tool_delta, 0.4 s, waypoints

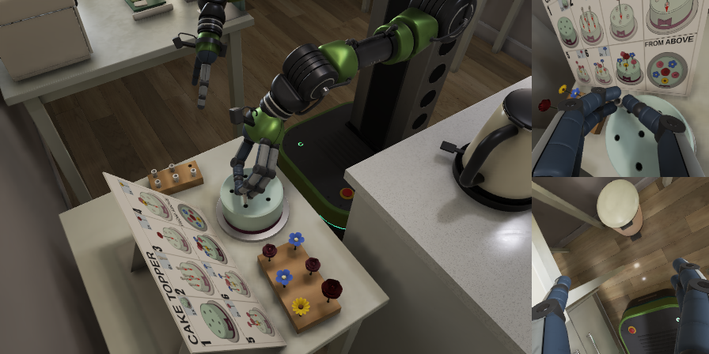R -172 703 878, -24 92 -31, -17 27 95, 126, tips 0 -75 146, 12 74 147, -12 74 147. L -42 610 486, -32 59 -74, -63 45 63, 3, tips 0 11 146, 12 -8 146, -12 -11 147. Base. Camera 730, 0 77 64, 100 0 0

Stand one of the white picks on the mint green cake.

Ri500500500m500500500 L490508506501500501497t500498499i500500500m500502499 B500500500
